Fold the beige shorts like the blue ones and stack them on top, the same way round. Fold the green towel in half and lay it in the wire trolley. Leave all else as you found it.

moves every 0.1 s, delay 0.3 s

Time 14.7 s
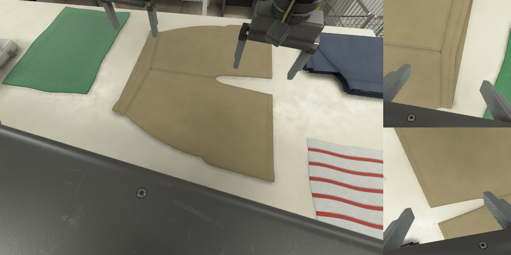C562 R537577327500600500404500528110e571474279 L457584372500600500404500528110e410500334 E517562

hold
E490496
E466486
E432472
E400458
E377449
E370446
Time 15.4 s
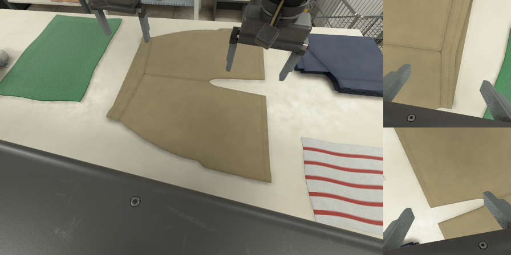C559 R526578330500600500401500516110e565475287 L441585366500600500401500517110e399501322 E510559

E379450
E405460
E442476
hold
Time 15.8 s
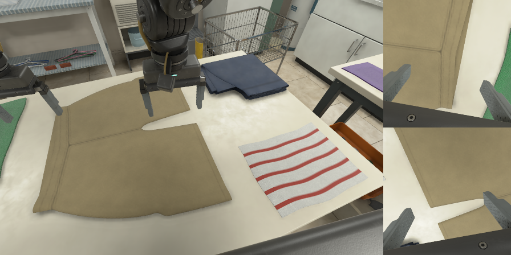C548 R480582330500600500404500471110e534478308 L388588324500600500404500471110e369504266 E483548

hold
hold
hold
hold
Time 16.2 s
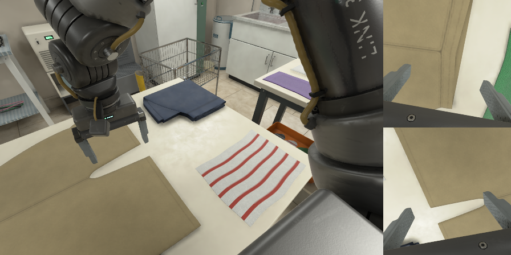C542 R454584321500600500415500447110e512481314 L367591290500600500415500447110e364507230 E468542

hold
E502499
E518490
E547476
E581459
E607447
E617441
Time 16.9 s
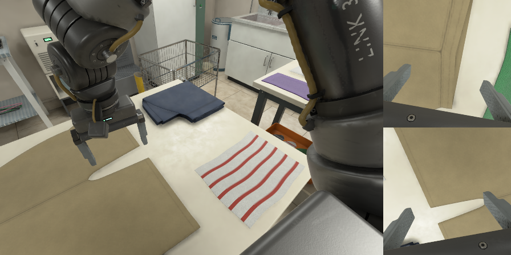C541 R457584322500600500414500450110e515481313 L369591295500600500413500450110e364507234 E470541

E609446
E583459
hold
hold
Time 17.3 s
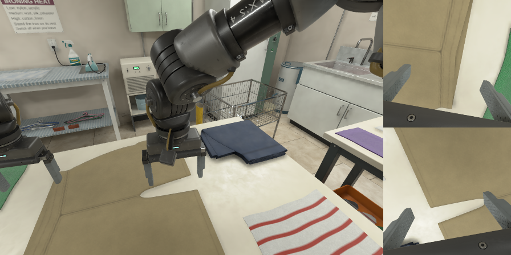C528 R501589328500600500400500491110e549486296 L409596341500600500400500491110e379512288 E495528

hold
hold
hold
hold
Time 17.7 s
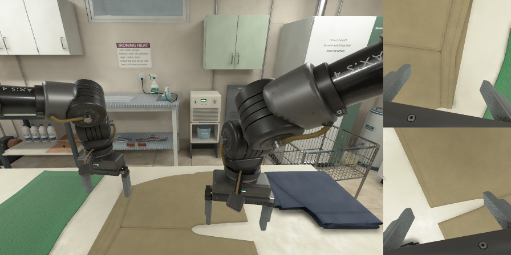C522 R523592325500600500401500513110e563489283 L436599357500600500401500513110e396515312 E508522

hold
E505500
E523503
E553507
E587511
E617515
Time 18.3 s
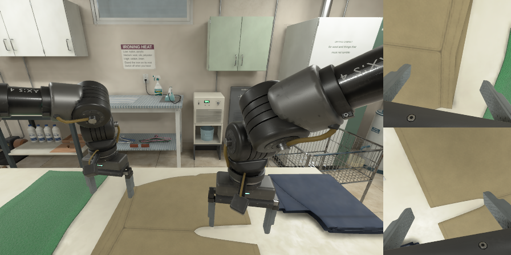C522 R525592324500600500401500515110e564489281 L439599358500600500401500515110e397515314 E509522

E636517
E643518
E637518
E618515
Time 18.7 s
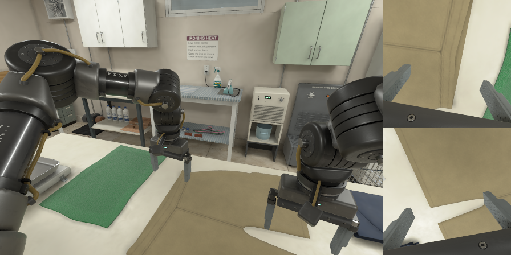C525 R565590303500600500417500556110e582487247 L502597371500600500418500557110e446513349 E534525

E588511
E552507
hold
hold
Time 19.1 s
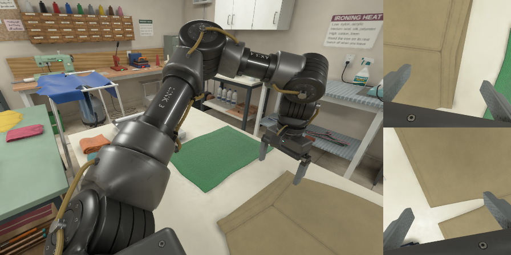C529 R594589259500600500457500590110e580486202 L575596349500600500458500591110e515512359 E565529

hold
hold
hold
hold
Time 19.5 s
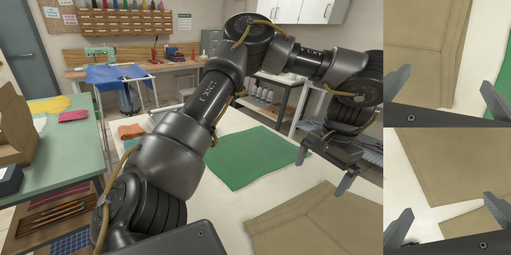C530 R597589250500600500465500594110e578485195 L585595342500600500466500594110e526511357 E570530

E499500
E489500
E472501
E448501
E424502
E400503
E379504
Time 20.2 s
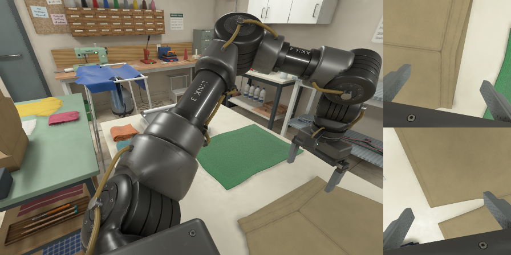C530 R594589260500600500457500590110e581485203 L573595350500600500457500590110e514511359 E564530

E360505
E343505
E331505
E322506
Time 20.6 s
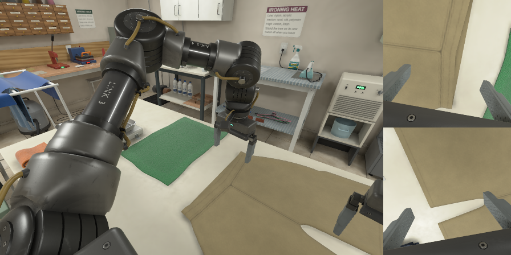C531 R573588295500600500425500566110e583485237 L519595370500600500425500566110e461511355 E541531

E317506
E316506
E320506
E326506
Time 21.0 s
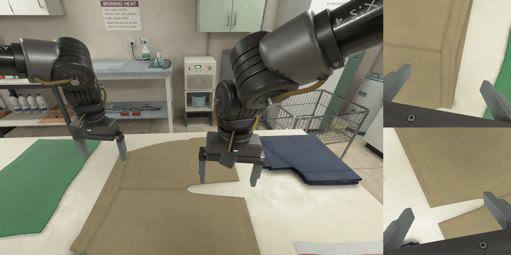C532 R499588329500600500401500489110e548485297 L407594340500600500401500489110e378510286 E494532

E337505
E352505
E370504
E391503
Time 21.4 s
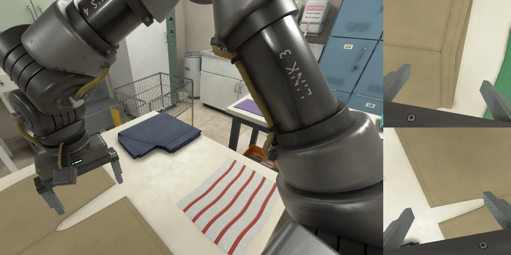C534 R428587302500600500436500424110e486484313 L354594246500600500435500424110e370510188 E450534

E414503
E440502
E465501
hold
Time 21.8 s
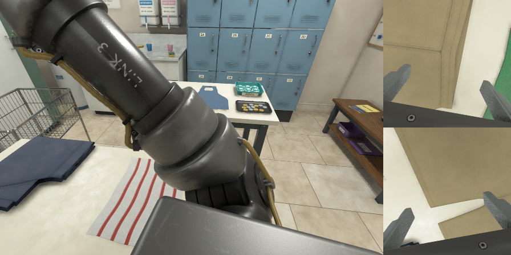C535 R401587258500600500481500402110e445484296 L363593174500600500481500402110e406509131 E421535

hold
hold
hold
hold
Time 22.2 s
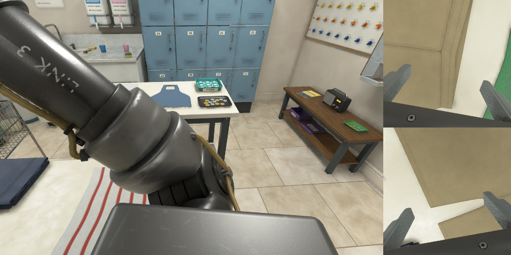C535 R398587246500600500493500400110e437484289 L371593158500600500493500400110e418509120 E414535

hold
E502500
E514502
E539506
E571512
E602517
E629521
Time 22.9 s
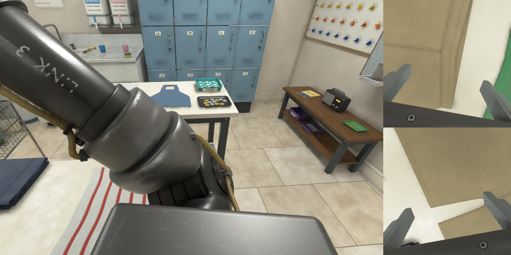C535 R398587249500600500490500400110e439483291 L369593162500600500490500400110e415509123 E416535

E647524
E657525
E656525
E645523
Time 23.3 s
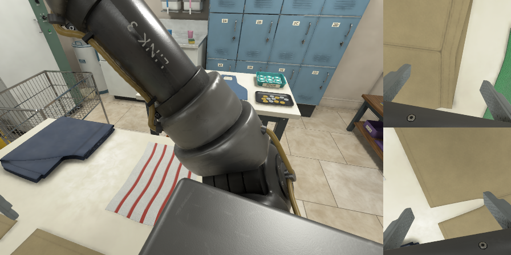C538 R412585283500600500456500410110e465482308 L354592211500600500456500410110e384508159 E436539

E625520
E598516
E564510
hold
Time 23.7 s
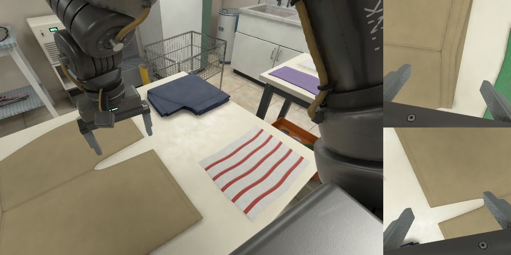C545 R472583327500600500407500463110e527480310 L380589313500600500407500463110e367505255 E479545

hold
hold
hold
hold
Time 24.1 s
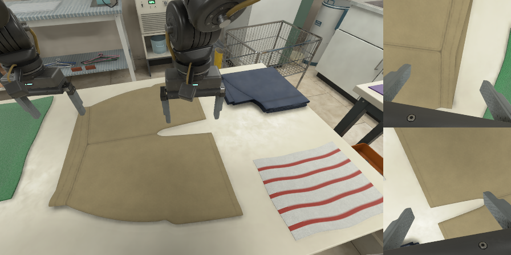C548 R500582331500600500401500490110e549479299 L408589343500600500400500490110e379505290 E495548

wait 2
B500500506
B500500521
L499500499 B500500540
R497500499 B500500553
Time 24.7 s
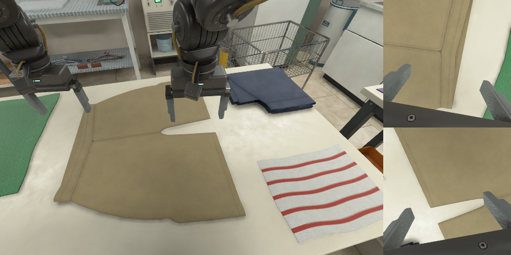C548 R500582331500600500400500491110e549479299 L409589344500600500400500491110e379504291 E495548

B500500554
L498500499 B500500545
L501499500 B500500529
hold
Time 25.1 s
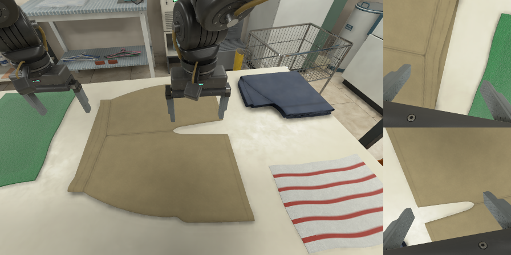C548 R500582331500600500400500491110e547479300 L409589344500600500400500491110e378505289 E495548

R504500501 L504499502
L503500501
hold
hold
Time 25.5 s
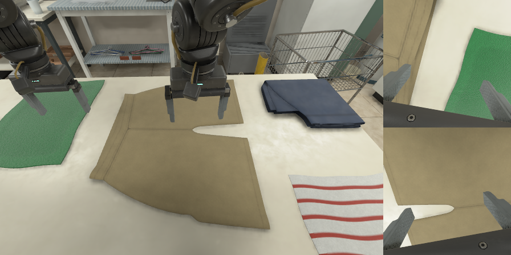C548 R500582331500600500400500491110e549479299 L409589344500600500400500491110e379505291 E495548

hold
hold
hold
R502500504500502500500 L502500503
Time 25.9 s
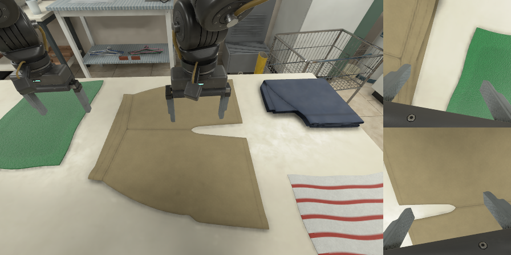C548 R501582331500600500400500491110e549479299 L409589344500600500400500491110e379505291 E495548

R504501508501505500500 L502500506
R506501513502508500500 L504501510501500500500
R508502518502510500495 L505502512501501500495
R510502523503512500500 L507502516502501500500
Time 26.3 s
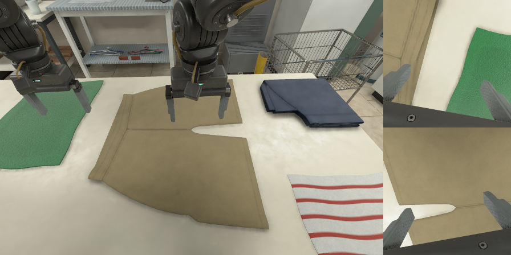C548 R501582332500600500400500492110e549479299 L409589344500600500400500491110e379505292 E495548

R511503526503515500497 L508502518502500500493
R512503529503517501500e510512515 L509502521502500500500
R512503530504518501497e514516519 L509502522502501500497
R513504531504518501500e512515517 L509502522502501500500
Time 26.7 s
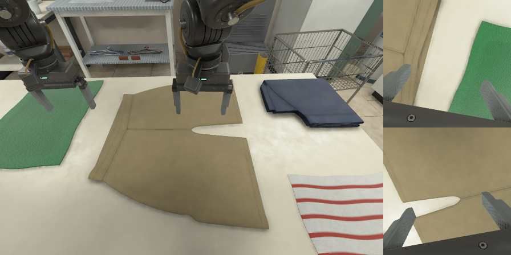C548 R504582339500600503400500505105e550480302 L411589349500600501400500492109e383505295 E495548

R513504530504518501497e509514515 L509502521502501500500
R512503529504518502500e510515515 L508503520503500500500
R511504529504519502500e512518516 L507503520503500500495
R512504529504519502500e509517515 L508503520
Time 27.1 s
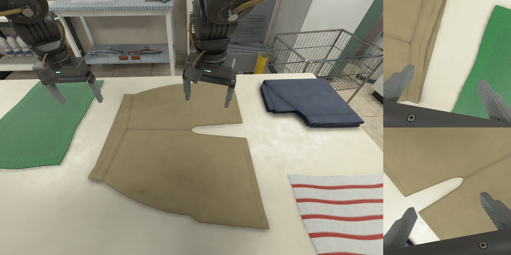C548 R508584351500600507405498530100e555486308 L414590358500600504400500492100e389507300 E495548

R512504528504519502495e508516513 L508503520502501500497
R511504527505518502500e506514511 L508503519502501500500
R510505526504518503500e506516511 L507503517503501500500
R510504526504518503500e506516511 L506503517
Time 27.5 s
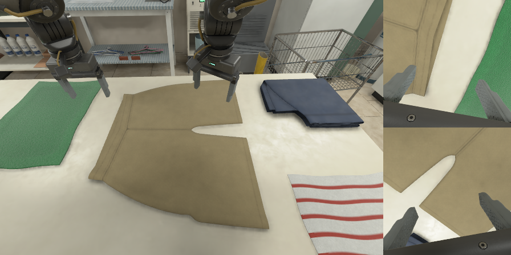C548 R514586364500599513418493556093e559494316 L418592367500600507400501493092e397510306 E495548

R510504526504518503495e506516511 L507503517502501500495e511511510
R510504525505518503500e505515510 L507504517502501500500
R510505525504518504497e505516510 L507504516503500500500
R509505524504518504500e503515508 L506504515503500500500
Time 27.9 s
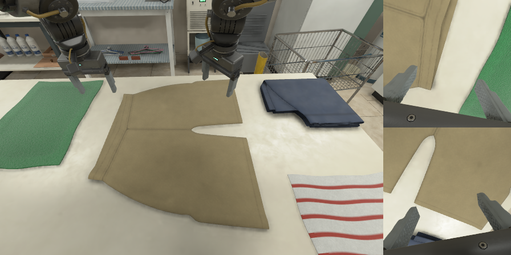C548 R518587375500598518435486575088e562501320 L421593375500600510400501494087e402513310 E495548

R509505523504518504500 L506503515502501500495
R509505522504518504500 L506504515502501500500
R508505523504518505495 L506504515502500501497
R508506522504518505500 L505504514502500501500
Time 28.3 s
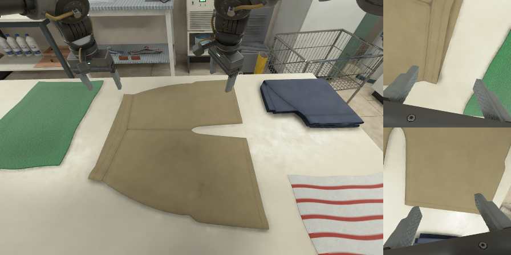C548 R522589384500597523455480587084e563506323 L423594380500599513400501495087e405515312 E495548

R508505521505517505497 L506504513503501500500
R508505521505517505500 L505504512
R507505521504518506500 L505504512502501500495
R506506520504518506500 L505504512502500500500
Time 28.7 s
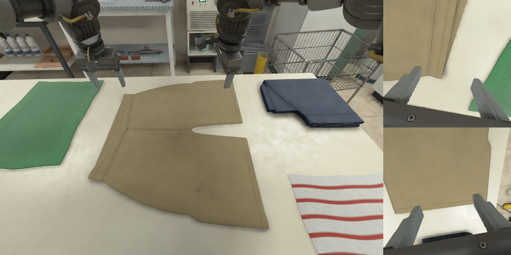C548 R526592394500596528483472594076e563512326 L426596387500599515400500496079e412519315 E495548

R506506519504517506495 L504505512502500500500
R506506518504517507500 L504505511502501500500
R506505518505517507500 L504504510503501500495
R506506517504517507500 L504504509
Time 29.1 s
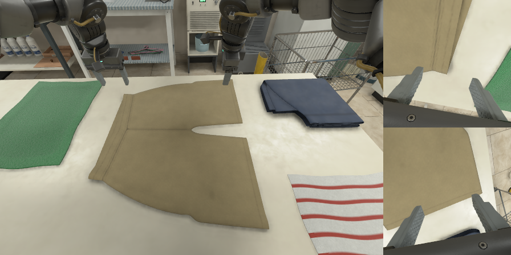C548 R529594403501594534509466594072e562518329 L428598392500598518400501496074e417523317 E495548

R505505517504517507495 L504505509502500500497
R505506516504517507500 L504505509502501501500
R505506516504517507497 L503505509503501501500
R505507515504517508500 L503505508
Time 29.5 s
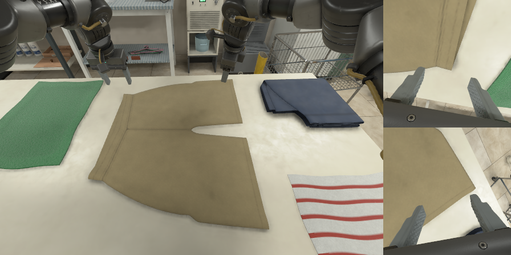C548 R531596410500592538532464588071e562522330 L429600396500598521400501497069e419525319 E495548

R504506514504517508500 L502505508502500500495
R504507514504517508500 L503505507502500500500
R504507514504516508495 L503505507502501500497
R504507513505516508500 L503506506502501500500
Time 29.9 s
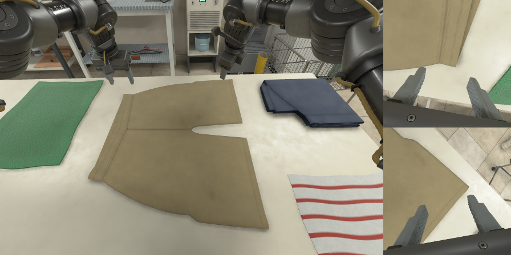C548 R533599416500590543556464575064e561527332 L431602399500597524400500498066e422528320 E495548

R503506513505516509500 L502506505502501500500
R503507512504516509500 L502505505503500500500
R503507512504516509495 L501505505503500500495
R502508511504516510500 L501506504
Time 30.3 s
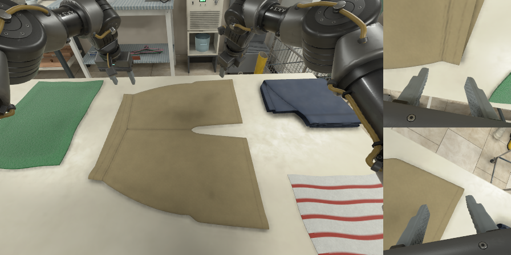C548 R534602422501587549577469555059e561534334 L432605402500596527400500499058e424531321 E495548

R502507510504516510497 L501506503502501500500
R502508510504516510500 L502506503502501500500
R501507509504515510500 L501506503502501500495
R500507508504514510500 L500506502502500500500
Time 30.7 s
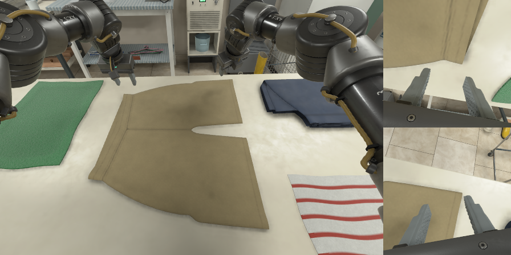C548 R535605427501585552590477537054e560538334 L432607404500596529400500499053e423532321 E495548

R501506507504513509496 L500506501502500500500
R501506506503512508500 L501505501
R501505505503509506500 L501504501501501500500
R500504504502507505500
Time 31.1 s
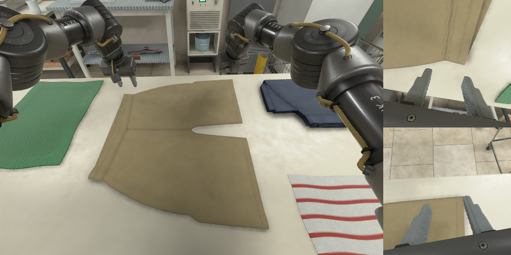C548 R536608430500582557598489516051e560543335 L433609405500595532400500501048e422534321 E495548

R500503502501505504500 L499502500501500500497
L500501499501500500497
hold
L500499500
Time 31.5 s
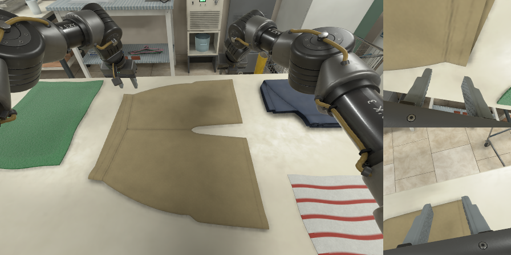C548 R536610433501580560600499500047e560546335 L433611406500594534400500501048e420535321 E495548

hold
hold
hold
hold
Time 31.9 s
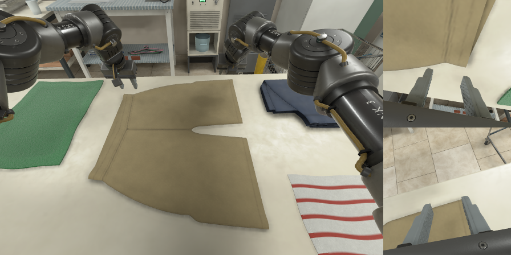C548 R536611433500580560600500499047e560546335 L433611406501594534400500501045e420534321 E495548

R500501500 L500501499
R500503500 L500503499
R499505500 L500505500
R499506501501500500500 L500506500
R499506501 L501507500
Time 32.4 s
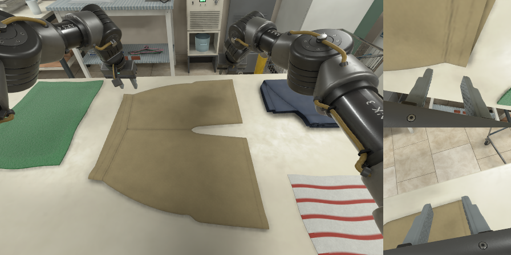C548 R536611433500580560600500499047e560547335 L433611406500594534400500501045e420535321 E495548

R500506501 L501506499
R500506500 L501506499
R500506500 L500505500
R500506500 L500506500
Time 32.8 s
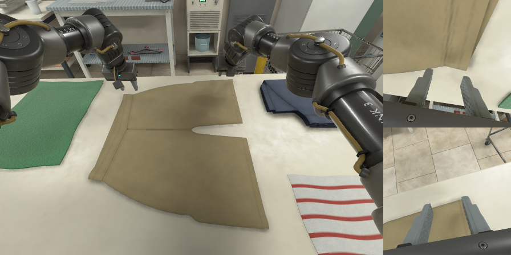C548 R536613433500580561600500499047e560548335 L433614406500594534400500501045e420536321 E495548

R500506500 L500506500
R500506500 L500506500
R500505500 L500506500
R500505500 L500506499
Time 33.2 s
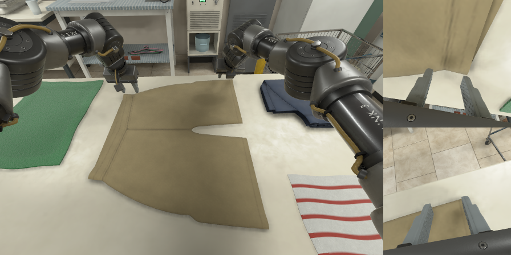C548 R536616433500580560600500499047e559550335 L433616406501594534400500501045e420537322 E495548

R500506500 L500506499
R500506500 L499505500
R499504499 L500504500
R500503500 L500503500
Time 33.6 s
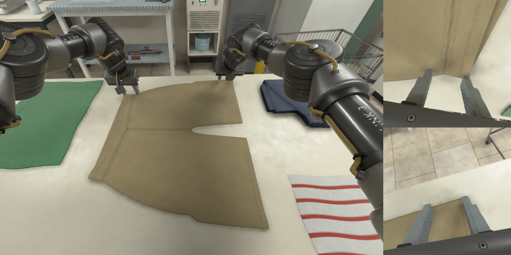C548 R536618433500580561600500499047e559552335 L433619405500594534400500501045e419540322 E495548

R500502500
R500502500 L500502500
R500502500 L500502500
L500503500
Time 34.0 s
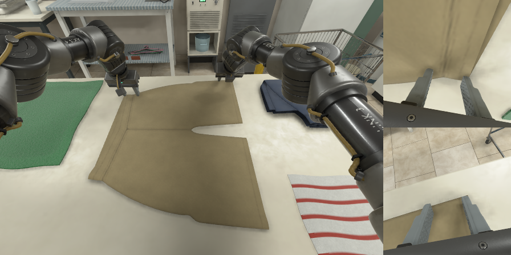C548 R536620433500580561600500499047e559553335 L433621406500594534400500501045e419541322 E495548

R500502500 L500503500
R500503500 L500504500
R500504500
R500500500 L500500500
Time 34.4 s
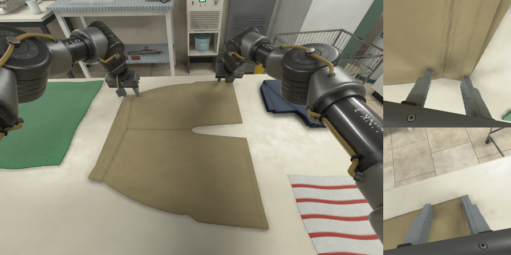C548 R536621434500579561600500499046e558553336 L433621406500594535400500501045e419541322 E495548

hold
hold
L500501500
R500501500
hold
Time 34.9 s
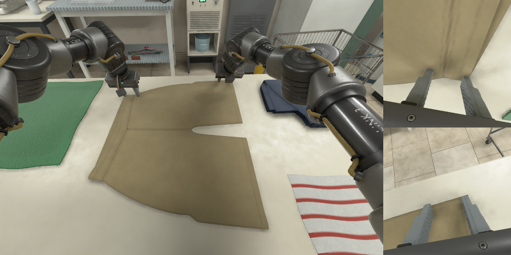C548 R536621433500579561600500499046e559553335 L433621406500594534400500501045e419541322 E495548

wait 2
L500502500
R500502501
L500503501
hold
R500503501
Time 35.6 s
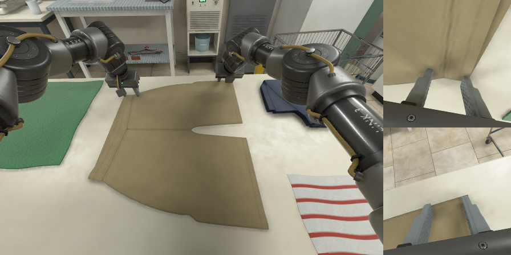C548 R536621434500579561600500499046e558553336 L433621406500594535400500501045e419541322 E495548

R499503501500500500494 L501503501499500500496
hold
R498503501499500500492 L503504501500500500490
R497503501
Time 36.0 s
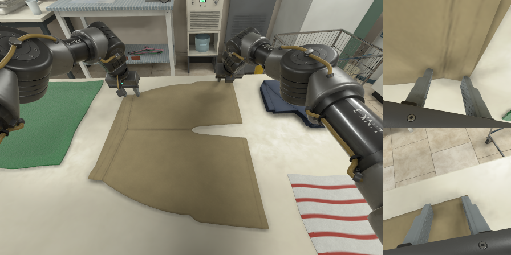C548 R536621434500579561600500499046e558554336 L433621406500594534400500501045e420541323 E495548

R496503501500500500496 L504503500500500500495
R496503501 L504504500
R497504501500500500494 L505504501499500499495
R497504501 L504504501
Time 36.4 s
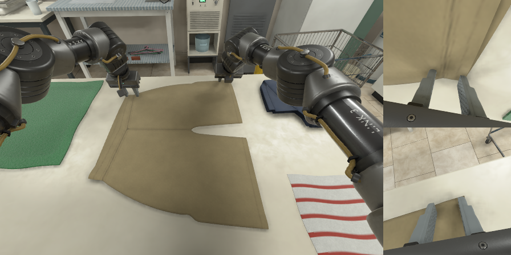C548 R535621434501580561600500499032e556554336 L434621406500594535400499501031e421542323 E495548

R497504501499500500495 L504504501499500500494
R496504501 L504504500500500500500
R496504501499500500495 L504504500500500500495
R496504501 L503504501
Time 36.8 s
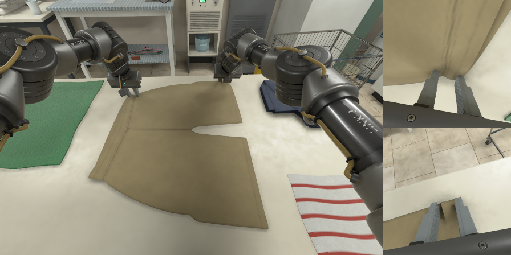C548 R534621434501579561600500499021e555554336 L435621406500594534400500501021e422542323 E495548

R497504501500500500494 L504504501499500499494
R497504501 L504504501
R497504501499500501494 L504504501500501500495
R497505501499500501494 L504504501500501500495
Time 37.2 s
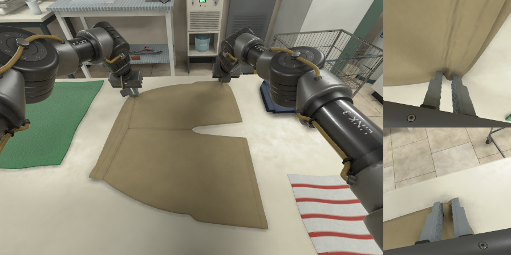C548 R533621434501579561600499499012e552555335 L436621406500594534400499501011e422542323 E495548

R498505501 L502505501
hold
hold
L501504501
